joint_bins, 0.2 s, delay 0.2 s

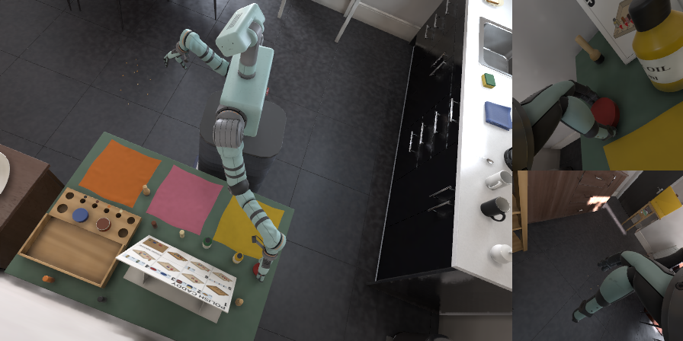R joints 10 13 2 131 65 -138 62, 378 -252 921, -16 0 -99, 99 0 -16, 81, tips 13 -10 103, 18 89 104, 3 90 105. L joints -11 11 130 88 54 -92 -11, -241 628 813, 0 0 -100, 2 -100 0, 50, tips 13 -7 105, 18 -70 106, 3 -70 105. Torso joints 298. Base. Camera 4 854 2214, -9 -44 -89, -97 -17 19

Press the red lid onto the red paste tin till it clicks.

128 128 128 128 128 128 128 255 128 128 128 128 128 128 128 128 128 128 128 128 130 129 125 130 113 128 128 128 128 128 128 128 128 128 128 128 128 128
